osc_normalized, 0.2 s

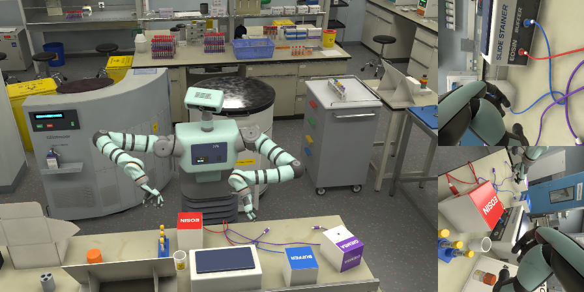R 418 -300 251, 45 -16 -88, 34 94 0, 19, tips 14 17 90, 14 62 92, 5 36 62. L 425 177 145, 3 54 -84, -99 15 5, 19, tips 14 -17 90, 14 -62 91, 5 -36 63. Base. Camera 1919 -198 1427, -86 12 -50, 14 99 -1

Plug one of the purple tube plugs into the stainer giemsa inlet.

[0.000, 0.000, 0.000, 0.000, 0.000, 0.000, 0.53, 0.000, 0.000, 0.000, 0.000, 0.000, 0.000, 0.000, 0.000, 0.000, -0.039, 0.067, -0.082, 0.004, -0.016, 0.213, 0.51, 0.000, 0.000, 0.000, 0.000, 0.000, 0.000, 0.000, 0.000, 0.000, 0.000, 0.000, 0.000]
